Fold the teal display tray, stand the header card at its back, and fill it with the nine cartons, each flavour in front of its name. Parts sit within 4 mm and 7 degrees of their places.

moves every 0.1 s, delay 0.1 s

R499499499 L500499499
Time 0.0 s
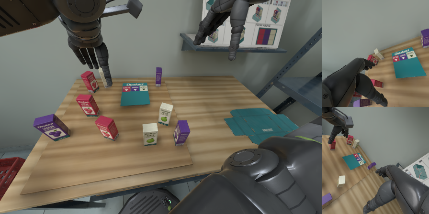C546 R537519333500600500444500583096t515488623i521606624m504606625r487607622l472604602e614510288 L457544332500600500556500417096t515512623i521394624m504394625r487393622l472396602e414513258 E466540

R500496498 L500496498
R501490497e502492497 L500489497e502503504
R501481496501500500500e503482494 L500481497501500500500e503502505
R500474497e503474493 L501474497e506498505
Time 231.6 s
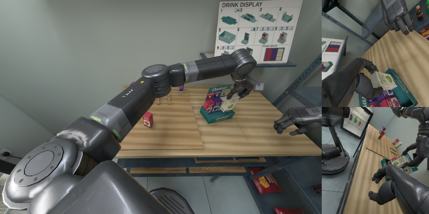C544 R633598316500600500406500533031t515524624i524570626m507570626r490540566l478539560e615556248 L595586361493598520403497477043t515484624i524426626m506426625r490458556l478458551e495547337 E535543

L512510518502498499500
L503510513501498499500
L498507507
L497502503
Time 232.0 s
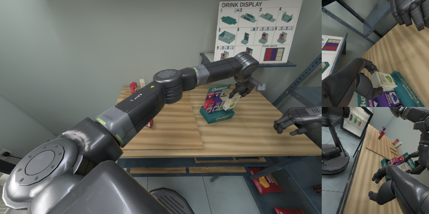C544 R633598316500600500406500533031t515524624i524570626m507570626r490540566l478539560e615556248 L600590367492598520404498474043t515484624i524426626m506426625r490458556l478458551e505549331 E535543

hold
hold
hold
hold
hold
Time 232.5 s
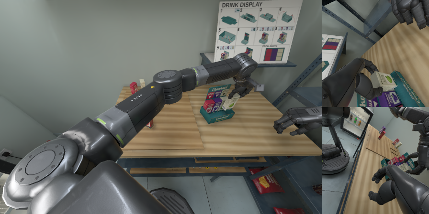C544 R633598316500600500406500533031t515524624i524570626m507570626r490540566l478539560e615556248 L600591367493598521404498474043t515484624i524426626m506426625r490458556l478458551e504549331 E535543

L497498500
L496498500
hold
hold
hold
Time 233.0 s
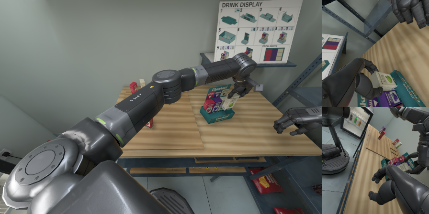C544 R633598316500600500406500533031t515524624i524570626m507570626r490540566l478539560e615556248 L599591368493598521404498474043t515484624i524426626m506426625r490458556l478458551e504549331 E535543

L499507501501500500500
L498516502501501500500
L497522503501501500500e501508500
L497522504e501509499
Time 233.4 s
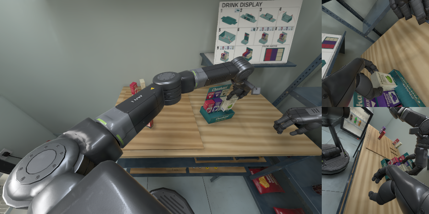C544 R633598316500600500406500533031t515524624i524570626m507570626r490540566l478539560e615556248 L599595368493597522403498475043t515484624i524426626m506426625r490458556l478458551e504551331 E535543

L498520505502500500500
L498519505
L499514504
L500508502
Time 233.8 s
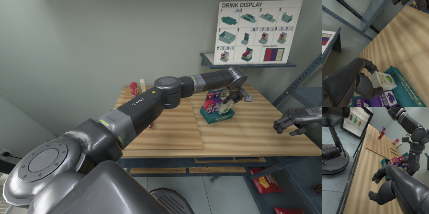C544 R633599316500600500406500533031t515524624i524570626m507570626r490540566l478539560e615556248 L599604371492597523403498475043t515484624i524426626m506426625r490458556l478458551e504555331 E535543

L500504500
L499502499
hold
L498500499
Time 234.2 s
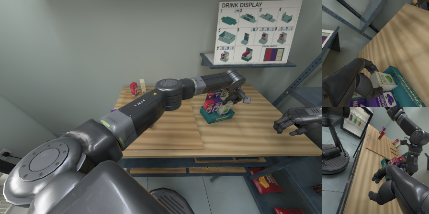C544 R633599316500600500406500533031t515524624i524570626m507570626r490540566l478539560e615556248 L600607371493597524403499475043t515484624i524426625m506426625r490458556l478458551e505557330 E535543

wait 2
Lt501492499i500504499m500503499
Lt501500500i500500501m500500501
L498498500t500501500i500499500m500499500
L498497500t500501500i500498500m500498500
L498490499t500502500i500498500m500498500
L497481498t500502500i500497500m500497500
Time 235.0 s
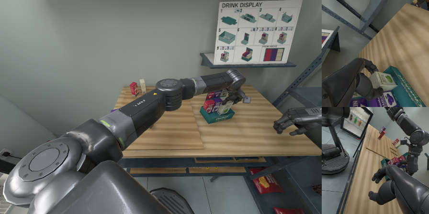C544 R633599316500600500406500533031t515524624i524570626m507570626r490540566l478539560e615556249 L600606371492597523403498475047t514486624i524424626m506424625r490458556l478458551e506557330 E535543

L492472493499503500500t500508500i500491500m500491500r500500503l501502502
L484470488499505500500t500510500i500487500m500488500r500501504l501502503
L468473485500507499500t501507500m500490500r501503504l500502505
L454481484499509500500r500501505e447494529
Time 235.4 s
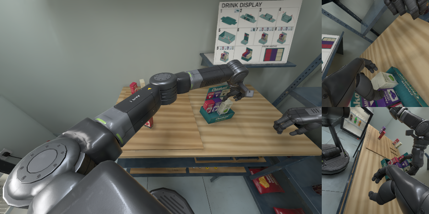C544 R633599316500600500406500533031t515524624i524570626m507570626r490540566l478539560e615556249 L596596368494597523402499479066t514495624i524414626m506414625r490458559l479460553e501553334 E535543

L446488486499509500500e443497526
L444492488499509500500r500500504l501500502e443499521
L445496489499509500500r500500502
L444497490498509501500r500500502l501500502
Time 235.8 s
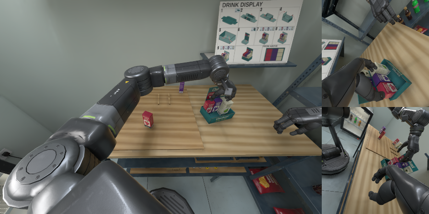C544 R633598316500600500406500533031t515524624i524570626m507570626r490540566l478539560e615556248 L575591362498597524400499492070t515496624i524410626m506411625r490460564l478461557e477551344 E535543

L444497491498508501500l500500502
L443497491499508500500r500500501
L444498491499509500500
L444499491499509501500
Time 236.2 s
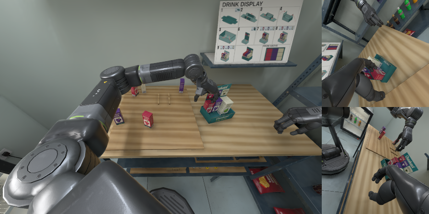C544 R633598316500600500406500533031t515524624i524570626m507570626r490540566l478539560e615556248 L552590359501597524400500504070t515496624i524410626m506411625r490460566l478461559e454553347 E535543

L444498491499509501500e448499491
L445497491499508501500e447498487
L444497491499508500500e447498483
L445498491498509500500
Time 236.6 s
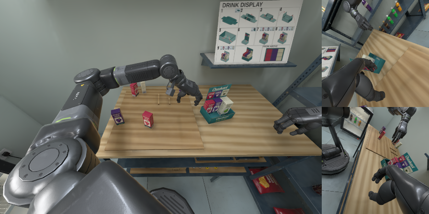C544 R633598316501600500406500533031t515524624i524570626m507570626r490540566l478539560e615556249 L533589356502597523401499515070t515496624i524410626m506411625r490460566l478461559e431553343 E535543

L444499491498509500500
L445498491499508501500
L444498491499508501500
L446499491499509500500
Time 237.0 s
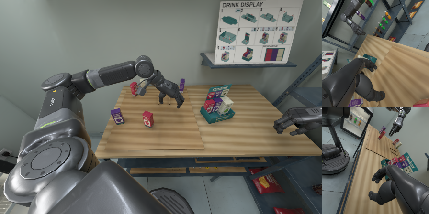C544 R633598316501600500406501533031t515524624i524570626m507570626r490540566l478539560e615556249 L510589352505598521404499527070t515496624i524410626m506411625r490460566l478461559e411553334 E535543

L447501492499509500500
L452502492499508500500
L460505493499507501500
L470508495499506501500
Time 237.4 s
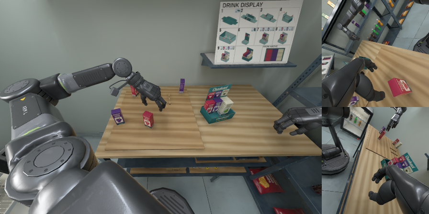C544 R633598316501600500406501533031t515524624i524570626m507570626r490540566l478539560e616556249 L487589348508598520408500539070t515496624i524410626m506411625r490460566l478461559e395550320 E535543

L481510497500505500500
L489508498500504500500
L495505498
hold
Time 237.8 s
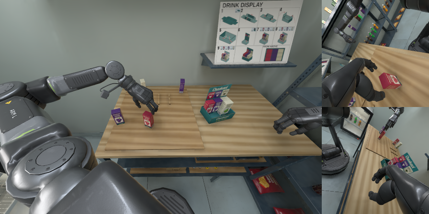C544 R633598316501600500406501533031t515524624i524570626m507570626r490540566l478539560e615556249 L480593348510598519411500545070t515496624i524410626m506411625r490460566l478461559e389549313 E535543

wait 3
L501498499
L502498498
L503499498
L502499498
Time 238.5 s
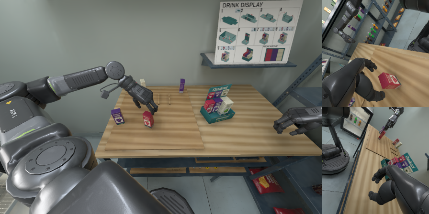C544 R633598316501600500406501533031t515524624i524570626m507570626r490540566l478539560e615556249 L480594347509598519411500545070t515496624i524410626m506411625r490460566l478461559e389549313 E535543

hold
hold
L499512498t500496500i500502500m500504500
L499524498t500494500i500503500m500505500
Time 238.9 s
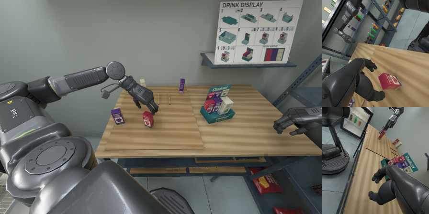C544 R633598316501600500406501533031t515524624i524570626m507570626r490540566l478539560e615556249 L480594347509598519411500545070t515496624i524410626m506411625r490460566l478461559e390549313 E535543

L499526498m500505500
L500519498t500495500i500503500m500505500
L500510498t500495500i500503500m500505500
Lm500505500
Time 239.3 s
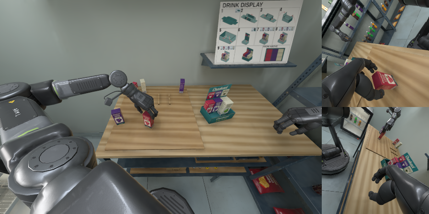C544 R633598316501600500406501533031t515524624i524570626m507570626r490540566l478539560e615556249 L480603347509598518411500545060t515490624i524414626m506416625r490460566l478461559e389549313 E535543

L500499499t500496500i500503500m500505500
L500499499t499496500i500504500m500505500
Lm500505500
Lt500496500i500504500m500501500
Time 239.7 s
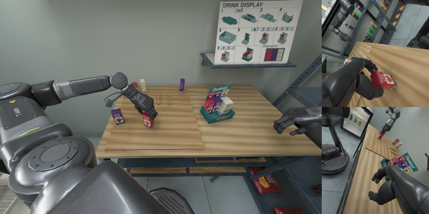C544 R633598316501600500406501533031t515524624i524570626m507570626r490540566l478539560e615556249 L480604347509598519411500545052t516486624i524417626m506422625r490460566l478461559e389549313 E535543

Lt500501500i500505500m500499500
Li500505500
Li500506500
Li500503500
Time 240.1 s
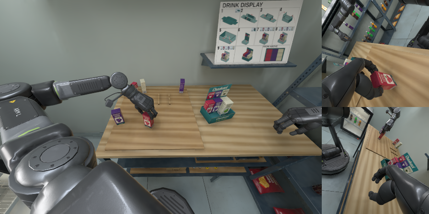C544 R633598316501600500406501533031t515524624i524570626m507570626r490540566l478539560e615556249 L480604347509598519411500545048t515485624i524423626m506422626r490460566l478461559e389549313 E535543

Lt500494499i500503499m500503499
L500493499t501488499i499505499m500506499r500500497l501500498
L501484499t501484498i499507498m500508498
L511475499500497500500t501486498i499508498r500500497l501500497
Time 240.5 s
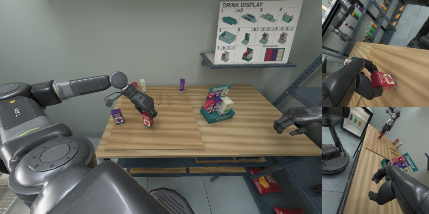C544 R633598316501600500406501533031t515524624i524570626m507570626r490540566l478539560e615556249 L480603347509598518411500545044t515483624i524424626m506424625r490460564l479461558e389549313 E535543

L527471500501492500500t501485498i499510498m500508498r500500497l501500497
L542474501501489500500
L553481501500488500500i499509499r500500497l500500498e532505536
L558487501500489500500m500506498r500500497l500500498e541505539
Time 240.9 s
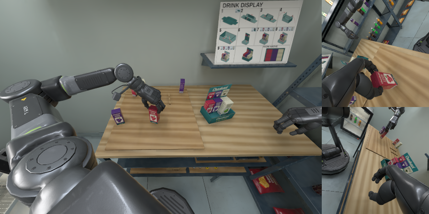C544 R633598316501600500406501533031t515524624i524570626m507570626r490540566l478539560e616556249 L489594348507598520407500537043t515483624i524425625m506425625r490460561l479461555e394551319 E535543

L559490502501489500500
L559492501501488500500r500499497l500499498
L558492501501488500500
L559492501501489500500
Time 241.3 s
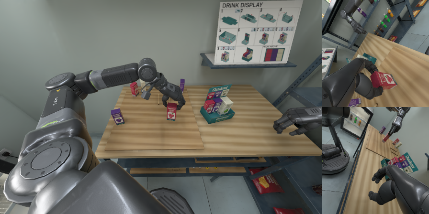C544 R633599316501600500406501533031t515524624i524570626m507570626r490540566l478539560e615556249 L516590349503598521402499519043t515483624i524425625m507425625r490459558l479460553e413553335 E535543

L560492502501489500500r500499499l500499499
L558493502501489500500e559496518
L559493503501488499500e561494513
L559493504501488499500r499499499l500499499e561493509
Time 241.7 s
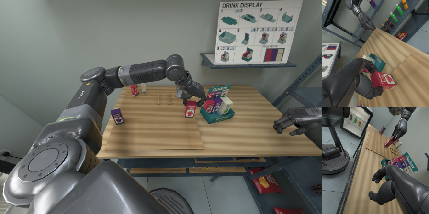C544 R633599316501600500406501533031t515524624i524570626m507570626r490540566l478539560e615556249 L537588350499598521400498506043t515483624i524425625m507425625r490459557l478459552e437553345 E535543

L559494504501488500500
L556497507501489500500
L553497512501489500500
L544502517501490500500
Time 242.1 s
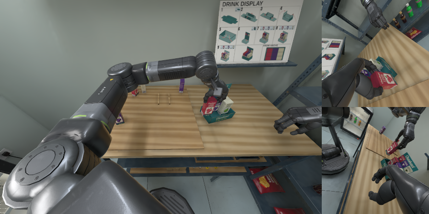C544 R633598316501600500406501533031t515524624i524570626m507570626r490540566l478539560e615556248 L564585353495598521401498487043t515483624i524425625m507425625r490458556l478458551e462549347 E535543

L532507519501491499500
L520510517501493499500
L509511513501495500500
L503508507501497500500
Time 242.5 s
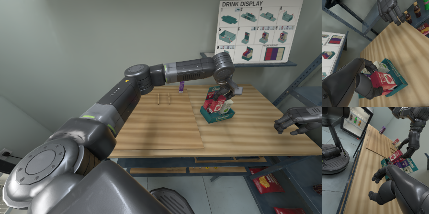C544 R633598316500600500406500533031t515524624i524570626m507570626r490540566l478539560e615556248 L577588360492597521403498475043t515483624i524425625m507425625r490458556l478458551e478550344 E535543

hold
hold
L498499500
hold
hold
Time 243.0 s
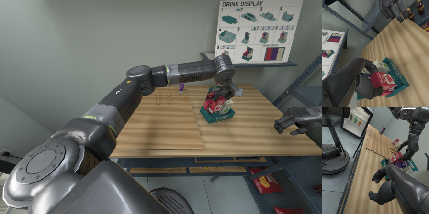C544 R633598316500600500406500533031t515524624i524570626m507570626r490540566l478539560e615556248 L577590361492597522404498473043t515483624i524425625m507425625r490458556l478458551e479551344 E535543

hold
L498498500
L497498500
hold
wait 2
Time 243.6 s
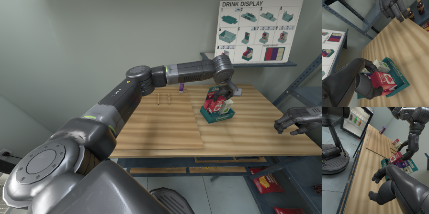C544 R633598316500600500406500533031t515524624i524570626m507570626r490540566l478539560e615556248 L577590362492597522404498473043t515483624i524425625m507425625r490458556l478458551e479551344 E535543

L498508501501500500500
L498517502502499500500e499507499
L497522502503499500500e499507500
L497520502503499500500
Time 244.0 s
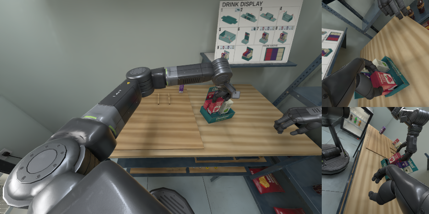C544 R633598316500600500406500533031t515524624i524570626m507570626r490540566l478539560e615556248 L577595362492597523404498473043t515483624i524425625m507425625r490458556l478458551e479553344 E535543

L496522503
L497518504502500500500
L496514502
L495509500
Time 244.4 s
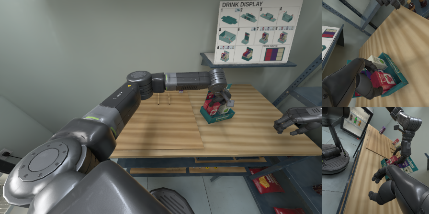C544 R633598316500600500406500533031t515524624i524570626m507570626r490540566l478539560e615556248 L576603364491596526404499472043t515483624i524425625m507425625r490458556l478458551e478556344 E535543

L496504500
L498502500499500500500t500485497i500508499m499506499r500499500
hold
hold
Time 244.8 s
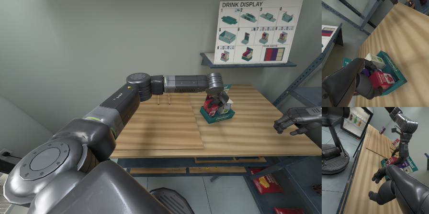C544 R633598316501600500406500533031t515524624i524570626m507570626r490540566l478539560e615556248 L575606364491596526404499472043t515483624i524425625m506425625r490458556l478458551e477558344 E535543

L498501500
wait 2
Lt500493499i500504499m500504499
Lt500501500i500501500m500501500
L498500500i500499500m500499500
L498498499t500501500i500498500m500498500
L498490499t500502500i500498500m500497500
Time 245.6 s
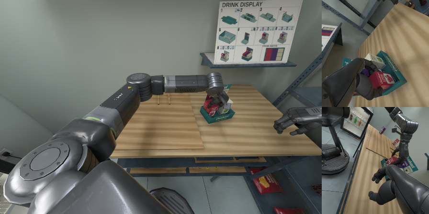C544 R633598316500600500406500533031t515524624i524570626m507570626r490540566l478539560e615556249 L575606364491596525404499472046t514485624i524424625m506424625r490457556l478458551e477558344 E535543

L497480498500499499500t500503500i500497500m500497500
L490473492500495498500t500503500i500497500m500496500
L480471486499489498500
L466477485499484498500i500498500r500501502l500501502
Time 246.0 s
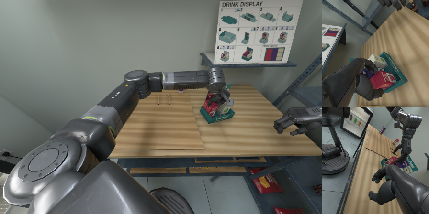C544 R633598316500600500406500533031t515524624i524570626m507570626r490540566l478539560e615556248 L573600363491596525405500469052t514487624i524421625m506420625r490457556l478458551e475556344 E535543

L453483489499482497500r500503504l500501503e465491506
L444489495498481497500r500502506l501502506e455494506
L441493501498482497500t501500500r500501504l501501504e454497503
L440496504498482498500i499500500r500500502e454500500
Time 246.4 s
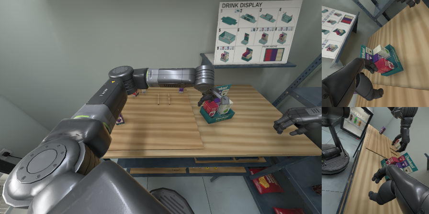C544 R633598316500600500406500533031t515524624i524570626m507570626r490540566l478539560e615556249 L553592359490597521417503445055t514488624i524419625m506418625r490460561l478460555e462552347 E535543

L441495505498482498500r500500502l500500502e454499497
L441496505498482498500r500500502e452499495
L440496506498482497500r500500502
L441496506498482497500r500500502l500500501
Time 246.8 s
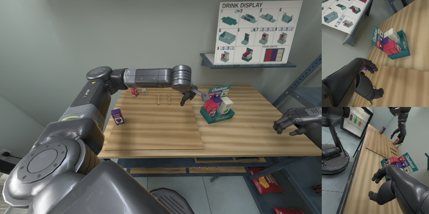C544 R633599316501600500406501533031t515524624i524570626m507570626r490540566l478539560e615556249 L529591361490598516433505426055t515488624i523419625m506418625r490459563l478460558e442552346 E535543

L441496506498482498500r500500502
L442496505498483498500l501500501
L442496505498483498500
L441496505498482498500
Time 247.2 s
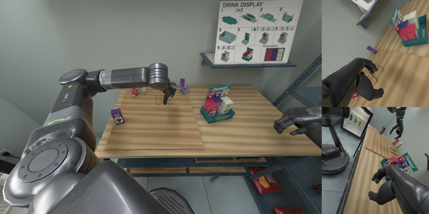C544 R633598316501600500406501533031t515524624i524570626m507570626r490540566l478539560e615556249 L505589363491599511454506411055t515488624i523419625m506418625r490459565l478460559e422552340 E535543

L441496505498482498500l500501501
L441496504498483497500
L442496504498483497500
L442496502499482498500
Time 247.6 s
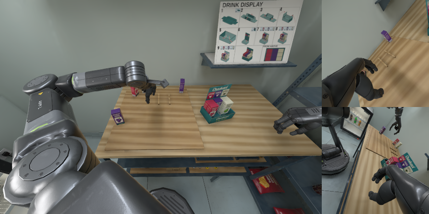C544 R633598316501600500406501533031t515524624i524570626m507570626r490540566l478539560e615556249 L481588365493600506478505403055t515488624i523419625m506418625r490459566l479461560e403551328 E535543

L442497499499482498500
L442498493498483497500
L444500487498483497500
L447502482499483498500e473496452
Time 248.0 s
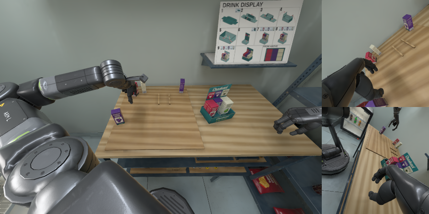C544 R633598316501600500406501533031t515524624i524570626m507570626r490540566l478539560e615556249 L460588365496600503500503400055t515488624i523419625m506418625r490459566l478461560e388548311 E535543

L453505479499484498500e479499454
L463507480499487498500e484501460
L472511483498489498500
L483509489499492499500
